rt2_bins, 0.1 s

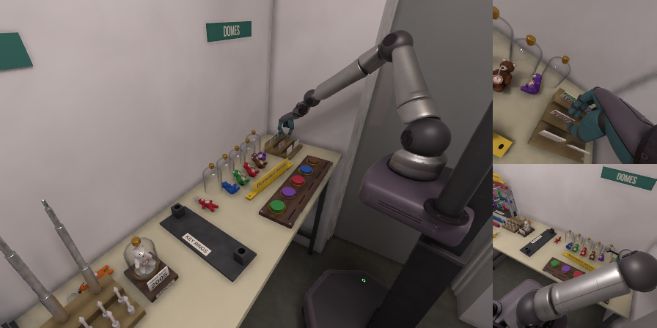R 643 -112 967, 0 -3 -100, 99 16 -1, 15, tips 15 32 124, 24 62 125, 6 61 125, -10 40 66, -22 39 60. Base. Camera -43 797 1499, 62 -57 -54, -68 -73 0

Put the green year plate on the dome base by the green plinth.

0 139 131 128 130 128 132 215 128 128 128 128 128 128 128 128 128 128 128 128 128 128 128 128 128 128
